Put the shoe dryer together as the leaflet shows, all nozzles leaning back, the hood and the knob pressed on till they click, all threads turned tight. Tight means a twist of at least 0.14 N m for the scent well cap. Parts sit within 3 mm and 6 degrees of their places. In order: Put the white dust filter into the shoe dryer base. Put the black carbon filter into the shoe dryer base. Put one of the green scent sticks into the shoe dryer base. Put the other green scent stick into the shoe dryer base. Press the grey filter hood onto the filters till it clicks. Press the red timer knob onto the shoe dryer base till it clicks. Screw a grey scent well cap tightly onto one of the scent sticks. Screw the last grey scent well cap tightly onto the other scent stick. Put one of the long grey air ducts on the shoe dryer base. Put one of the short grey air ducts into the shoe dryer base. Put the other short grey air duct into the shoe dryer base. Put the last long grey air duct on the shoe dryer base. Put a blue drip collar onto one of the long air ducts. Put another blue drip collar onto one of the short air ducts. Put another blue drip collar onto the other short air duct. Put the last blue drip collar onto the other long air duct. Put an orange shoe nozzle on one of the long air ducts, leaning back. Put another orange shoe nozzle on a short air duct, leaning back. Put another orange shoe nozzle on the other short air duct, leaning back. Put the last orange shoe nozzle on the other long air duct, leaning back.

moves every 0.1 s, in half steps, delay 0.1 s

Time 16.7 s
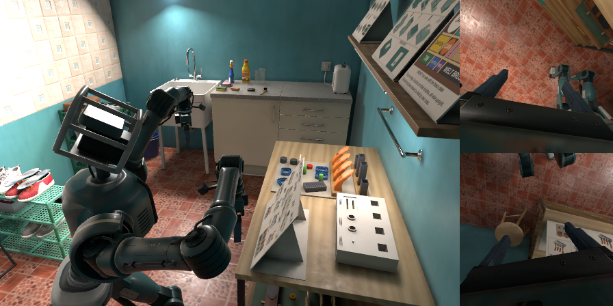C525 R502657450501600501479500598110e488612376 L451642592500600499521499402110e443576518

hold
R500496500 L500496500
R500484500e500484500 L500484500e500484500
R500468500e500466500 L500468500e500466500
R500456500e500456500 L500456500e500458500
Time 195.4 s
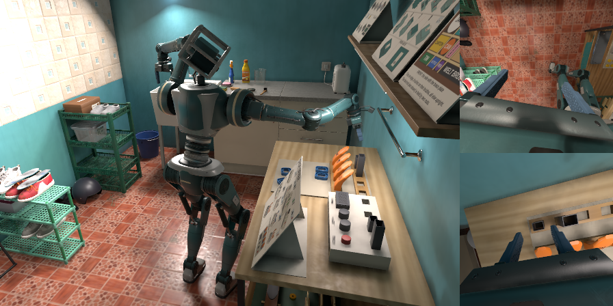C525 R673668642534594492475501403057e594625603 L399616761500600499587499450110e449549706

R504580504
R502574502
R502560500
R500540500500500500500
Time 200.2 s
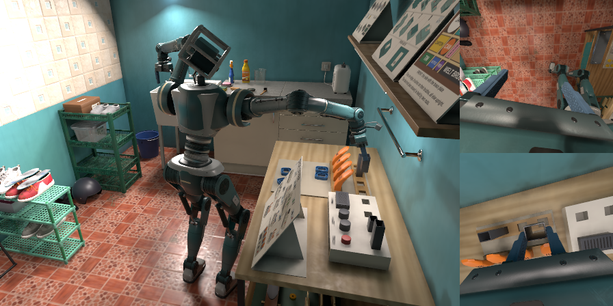C525 R656665579533594491475500403039e570591563 L399616761500600499587499450110e449549706

R472514402
R471514400e463508469
R472514402
R472514402
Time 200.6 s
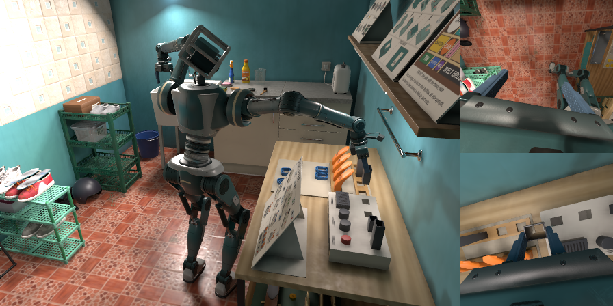C525 R650669557533594491474500403039e562590556 L399616761500600499587499450110e449549706

R472514404
R472514402
R474514404
R477514414
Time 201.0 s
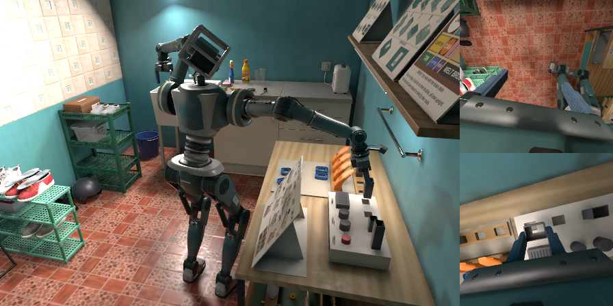C525 R644672535533594491474500403039e555594551 L399616761500600499587499450110e449549706

R478518426e483534485
R486530453
R494538480
R500532498500500500500
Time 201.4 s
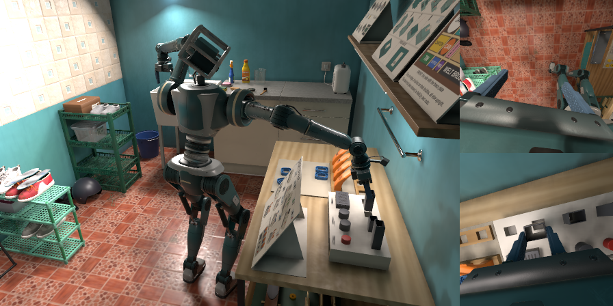C525 R640678522533594491474500403039e553603548 L399616761500600499587499450110e449549706

R500520500
R500510502
hold
hold
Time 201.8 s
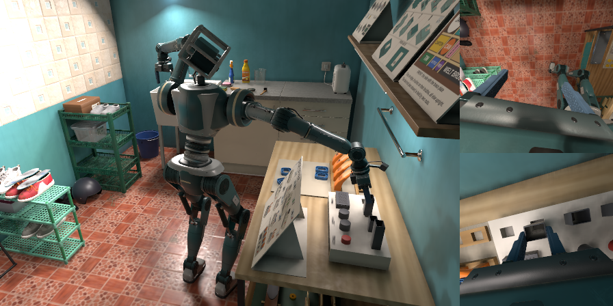C525 R640681522533594491474500403039e554604548 L399616761500600499587499450110e449549706

R500498500
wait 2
R502502498
R506504496
R510504495500500498500
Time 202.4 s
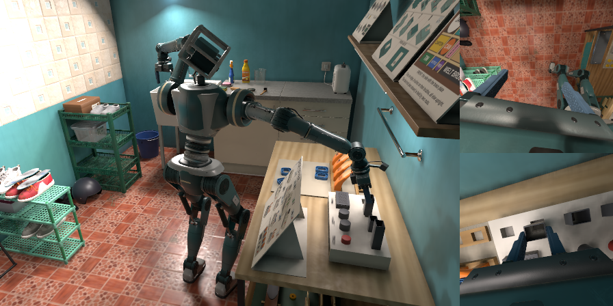C525 R640681521533594491474500403039e554605548 L399616761500600499587499450110e449549706

R508504497
R504508498
R500510498
R500510500
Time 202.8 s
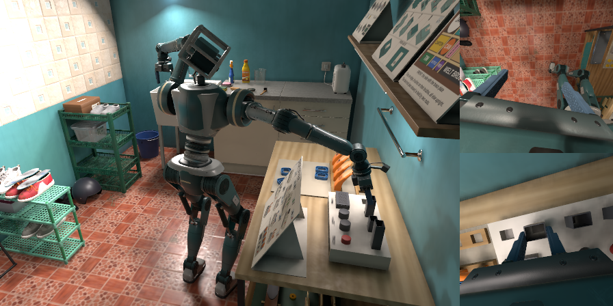C525 R641683521534594491474500403039e555606549 L399616761500600499587499450110e449549706

R500510502
R500510500
R500510500
R500510500
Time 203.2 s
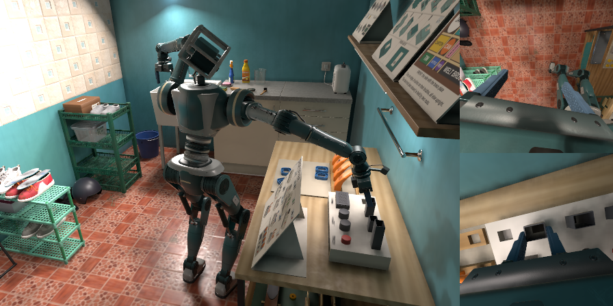C525 R641685521534594491474500403039e556608549 L399616761500600499587499450110e449549706

R502510500
R500510500
R500510500
R500510500
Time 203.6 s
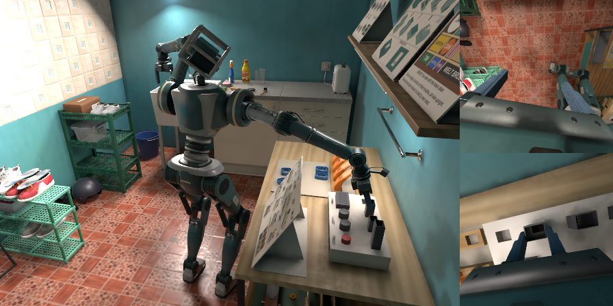C525 R641687521534594491474500403039e556609549 L399616761500600499587499450110e449549706

R500510500
R500508500
R500508500
R502510500500498500500
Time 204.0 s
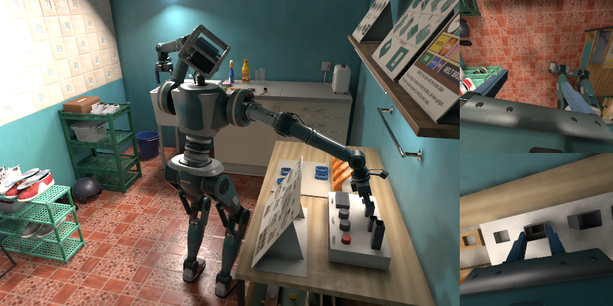C525 R641689521534594491474500403039e557610549 L399616761500600499587499450110e449549706

R502510500
hold
hold
R502502500
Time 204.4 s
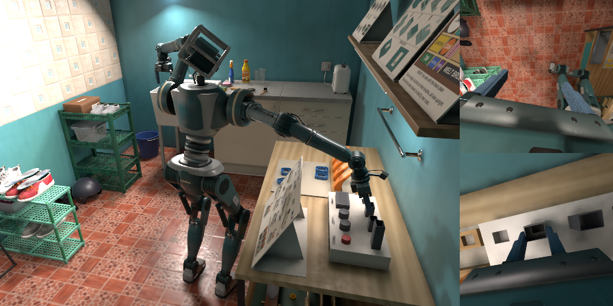C525 R641690521534594491475500403039e557611549 L399616761500600499587499450110e449549706

hold
hold
hold
R500500500
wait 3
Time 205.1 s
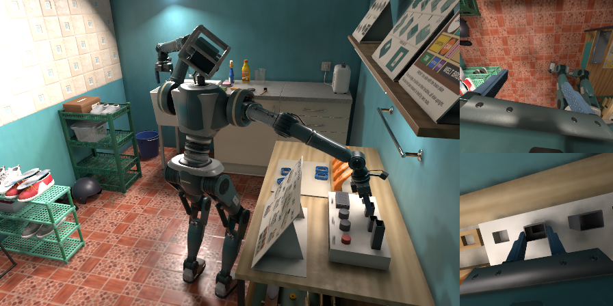C525 R641690521534594491475500403039e557610549 L399616761500600499587499450110e449549706

R500500500500500500510
R500500500500500500509
hold
hold
hold
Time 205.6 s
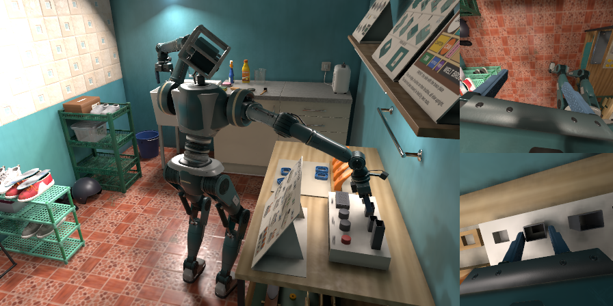C525 R641690521534594491475500403048e557610549 L399616761500600499587499450110e449549706

R500492500
R500480500
R500458500
R502434502
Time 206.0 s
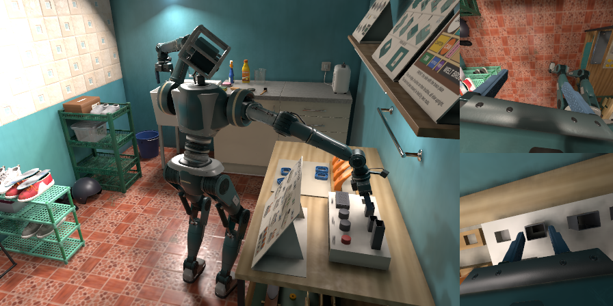C525 R641685521534594491475500403048e556607549 L399616761500600499587499450110e449549706

R508436527
R520454565500500500503
R528472590
R531484600e520470518
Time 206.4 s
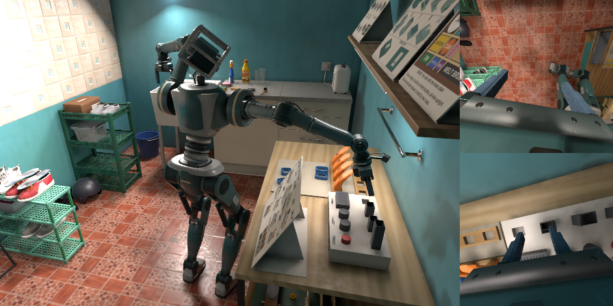C525 R645674533534594491475500403051e557597551 L399616761500600499587499450110e449549706

R531490602e524480520
R531490604e532482525
R531488602e534486527
R531488602500500502503e537492529
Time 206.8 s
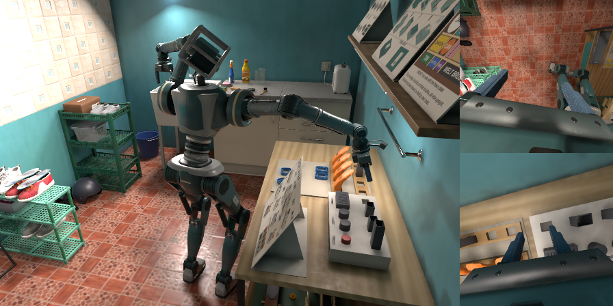C525 R652672556534594491475500403051e563593556 L399616761500600499587499450110e449549706

R531490600e539498531
R533490602e539506531
R533490604e539514531
R531488600e539516533
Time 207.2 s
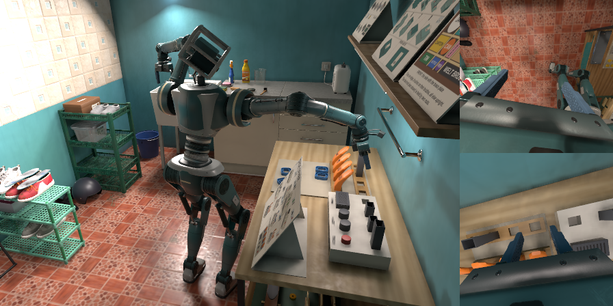C525 R659670579533594491475500403054e572594563 L399616761500600499587499450110e449549706

R531488602e541526535
R531490602e543536538
R533490604500498498500e544544542
R533490602498498498503e544556548
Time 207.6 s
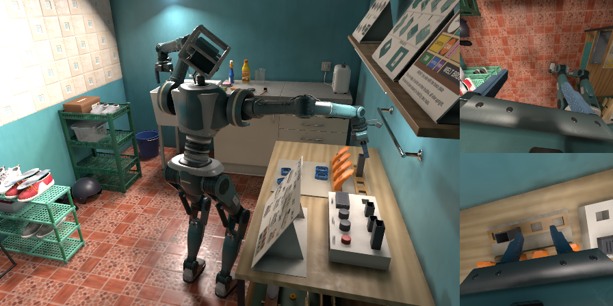C525 R665667602533594491475500403054e581601572 L399616761500600499587499450110e449549706

R530496596
R527508586
R519524561
R508544527
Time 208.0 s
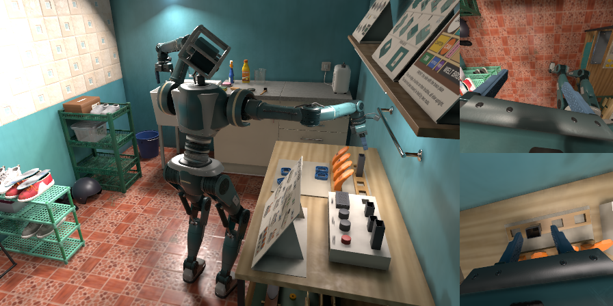C525 R670668619533594491475500403057e588612581 L399616761500600499587499450110e449549706

R502544504
R500530500
R498516500
hold
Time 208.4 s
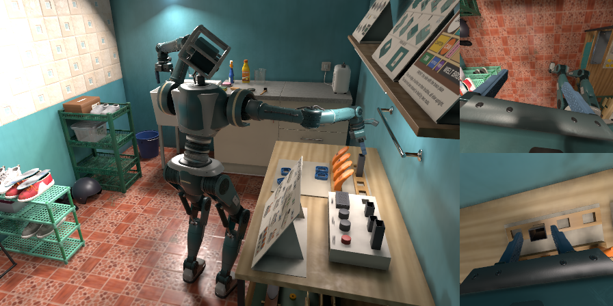C525 R671676621533594491475500403057e590616585 L399616761500600499587499450110e449549706

R500500500
hold
hold
R502510500502500500500
R504524500
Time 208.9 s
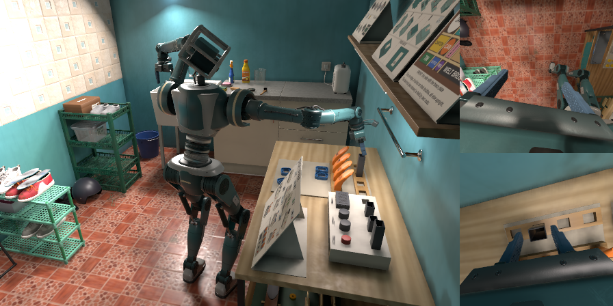C525 R671677620534594491475500403057e590616585 L399616761500600499587499450110e449549706

R502538500
R502548500
R500544500
R500530500
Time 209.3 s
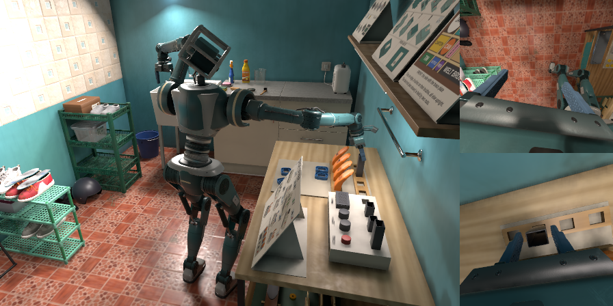C525 R671687621533594492475500403057e590619586 L399616761500600499587499450110e449549706

R500514500
R500504500
hold
R500500500500500500460
R500500500500500500460
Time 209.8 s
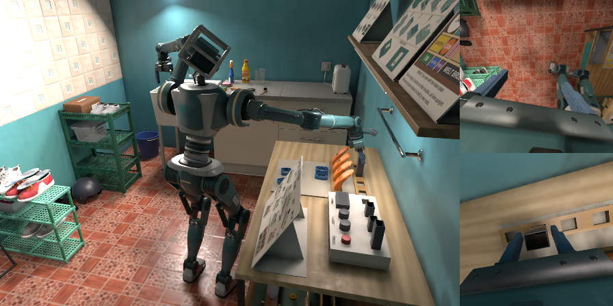C525 R671688621534594492475500403057e590619587 L399616761500600499587499450110e449549706

R500500500500500500460
R500500500500500500460
R500500500500500500460
hold
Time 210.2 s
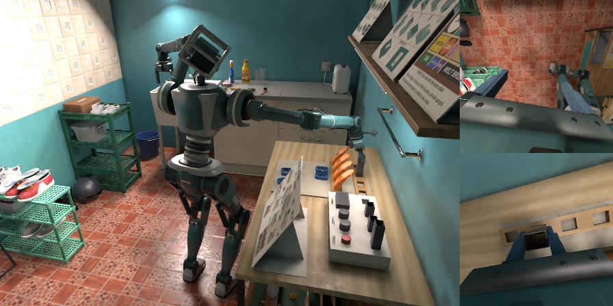C525 R671688621534594492475500403039e590619587 L399616761500600499587499450110e449549706

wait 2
R500484500
R500464500
R500440498
R498426496
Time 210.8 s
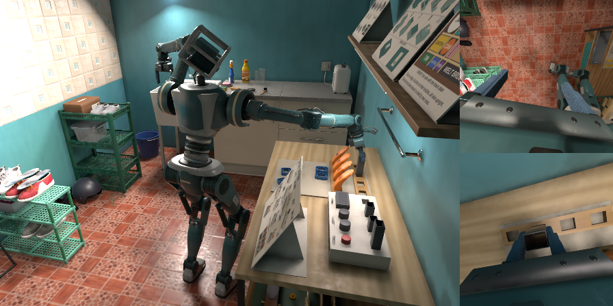C525 R671685621534594492475500403039e590618586 L399616761500600499587499450110e449549706

R492424475
R485432445
R477458418
R472484402
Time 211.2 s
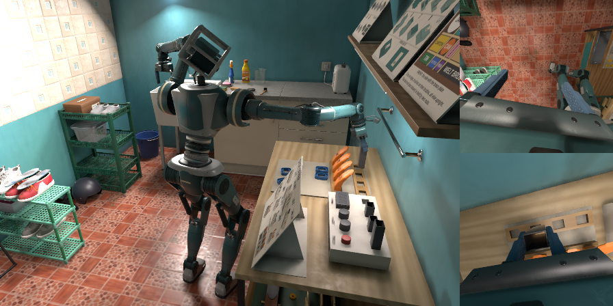C525 R670669615534594492475500403039e587610580 L399616761500600499587499450110e449549706

R469494394e453440448
R469496394e454456454
R469496394
R471496396
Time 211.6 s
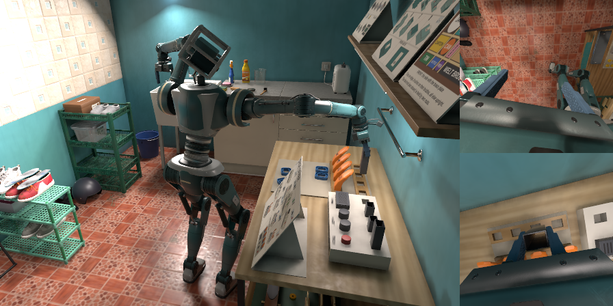C525 R663666589534594492475500403039e574594566 L399616761500600499587499450110e449549706

R471496396
R471496396
R471496396
R471496396e461502469
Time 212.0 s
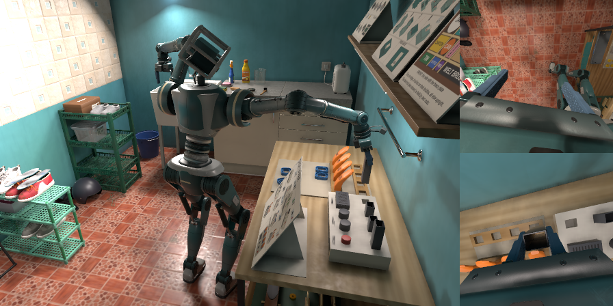C525 R657665568534594492475500403039e567591561 L399616761500600499587499450110e449549706

R472496402e465508471
R475500416e474510478
R483518445e489514487
R494536474e501520494
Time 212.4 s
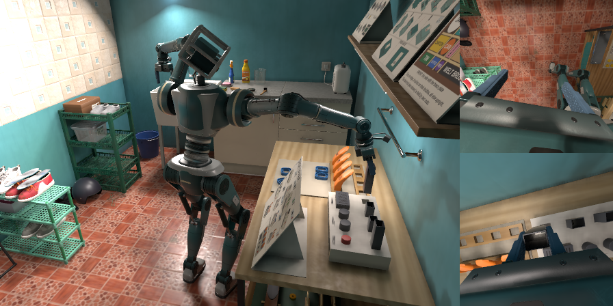C525 R650665545534594491475500403039e559593554 L399616761500600499587499450110e449549706

R499534492
R500522500
R498510502
hold
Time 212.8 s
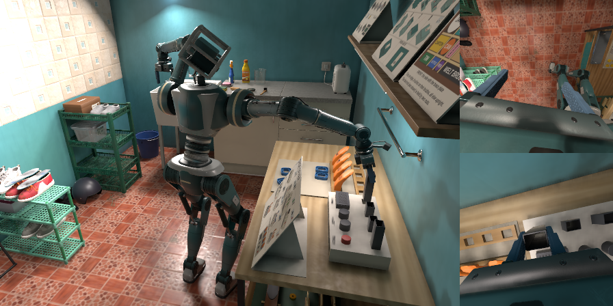C525 R650672544534594491475500403039e560595554 L399616761500600499587499450110e449549706

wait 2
R502502500500502500500
R502506500
R500510500
R500510498
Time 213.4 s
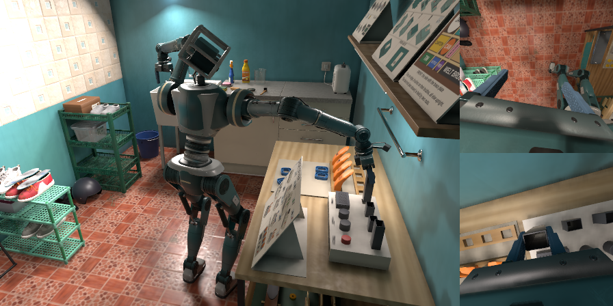C525 R650673544534594491475500403039e561596554 L399616761500600499587499450110e449549706

R500510500
R500510500
R500510500
R500510500
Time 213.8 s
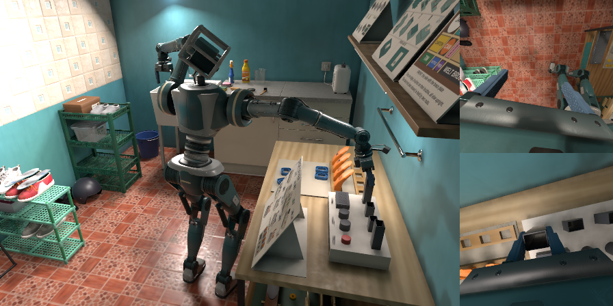C525 R650675544534594491475500403039e561596554 L399616761500600499587499450110e449549706

R500512498500502500500
R500512498
R502510500
R502510500
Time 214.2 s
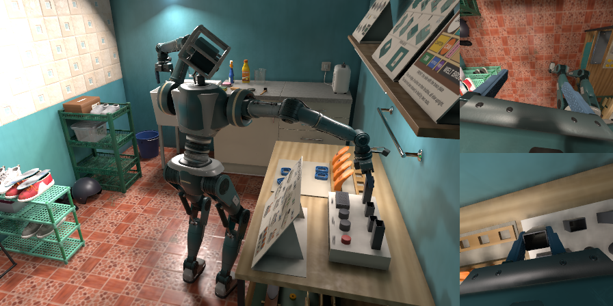C525 R650677544533594491474500403039e562597554 L399616761500600499587499450110e449549706

R500510500
R500512498
R500512498
R500510500
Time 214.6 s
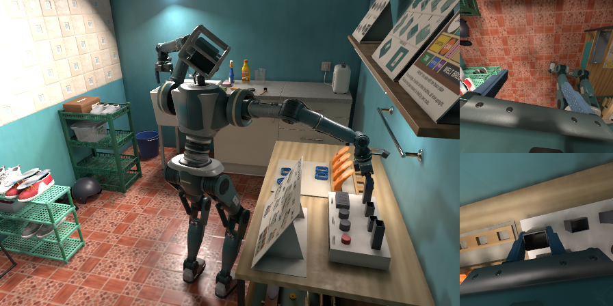C525 R650680544533594491474500403039e563598554 L399616761500600499587499450110e449549706

R500510500
R502510500
R502508498
hold
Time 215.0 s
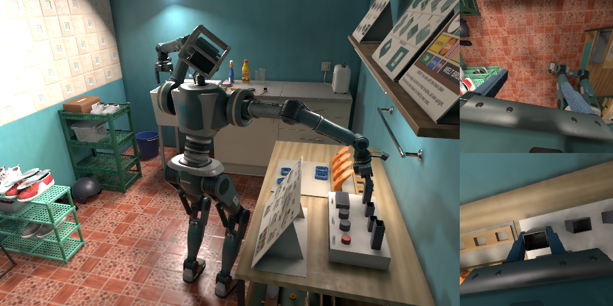C525 R650682544533594491474500403039e563599555 L399616761500600499587499450110e449549706

hold
hold
R500502500
hold
hold
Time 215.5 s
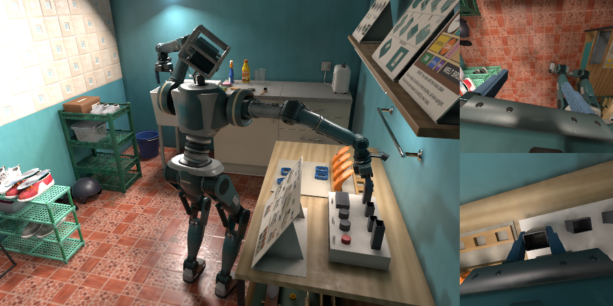C525 R650682544534594491474500403039e563599555 L399616761500600499587499450110e449549706

hold
R500500500
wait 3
R500500500500500500510
R500500500500500500509
hold
hold
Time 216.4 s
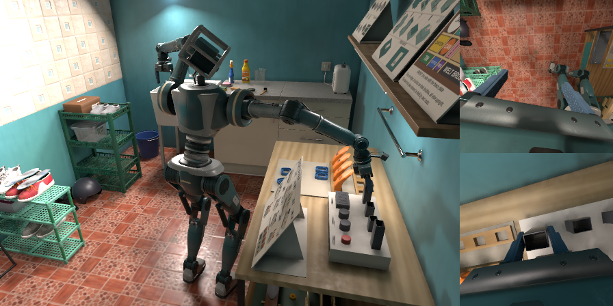C525 R650682544534594491474500403048e563599555 L399616761500600499587499450110e449549706

R500498500
R502484500
R502468498
R500450498
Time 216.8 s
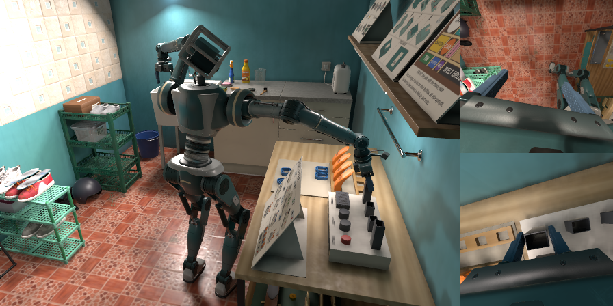C525 R651679544534594491474500403048e563598555 L399616761500600499587499450110e449549706

R497442506500498500503
R483458536
R470482567500498500505
R463502583e480462502
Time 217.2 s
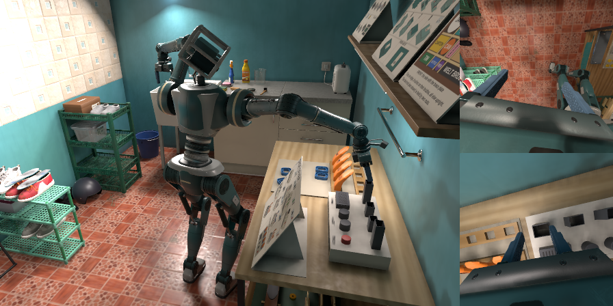C525 R647669551534594491475500403054e558589554 L399616761500600499587499450110e449549706

R460514592500498498503e486466505
R458520592500498498500e495468512
R458520592500498500504e501470516
R458520592500496500500e510476517
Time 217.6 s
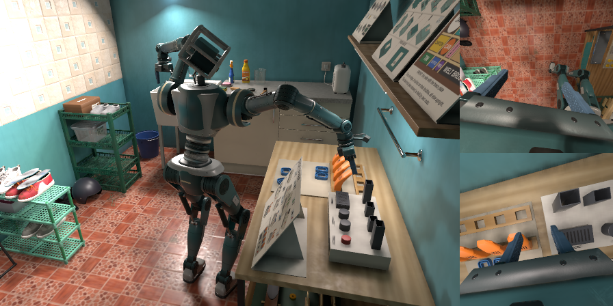C525 R638673571535593491477500403061e557582557 L399616761500600499587499450110e449549706

R458520592500496498503e514482519
R458522592e517492517
R458520594500498500503
R458520594500498500500
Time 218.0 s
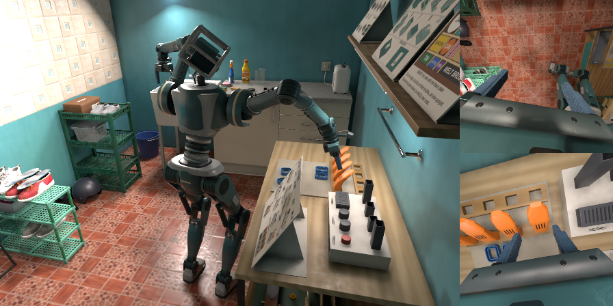C525 R629677590536593492479500402067e559579560 L399616761500600499587499450110e449549706

R460522592500498498504
R460520590500498498500
R458520592500496498503
R460520592
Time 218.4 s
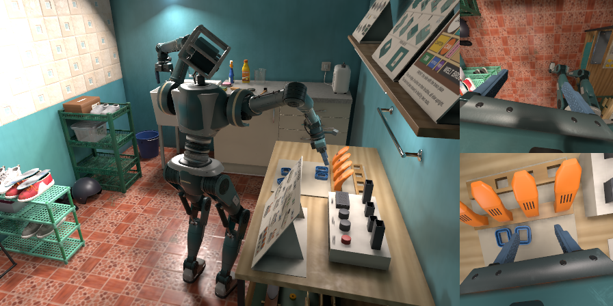C525 R620682610538592492481500402074e567583563 L399616761500600499587499450110e449549706

R460520592500498500503
R458522594500496498500
R460520592500496498500
R458520594500496498500
